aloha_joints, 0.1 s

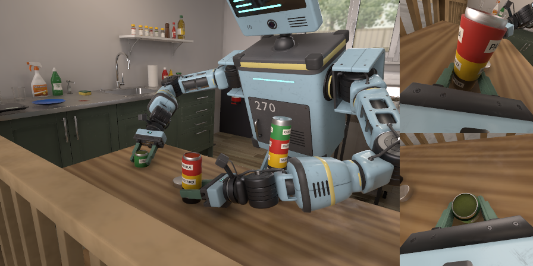R joints 88 66 -87 112 -142 29 42, 564 -260 873, 69 38 -61, 49 -87 2, 53. L joints 85 37 -83 83 -33 28 -86, 576 37 882, 23 -93 -29, -97 -25 1, 53. Torso joints 427. Base. Camera 1002 526 1236, -65 -70 -28, -74 68 2
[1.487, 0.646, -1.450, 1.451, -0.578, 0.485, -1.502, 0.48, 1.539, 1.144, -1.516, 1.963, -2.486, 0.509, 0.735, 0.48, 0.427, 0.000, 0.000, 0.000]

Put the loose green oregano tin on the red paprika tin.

[1.487, 0.643, -1.460, 1.444, -0.582, 0.487, -1.499, 0.37, 1.541, 1.143, -1.517, 1.962, -2.483, 0.509, 0.733, 0.38, 0.427, 0.000, 0.000, 0.000]
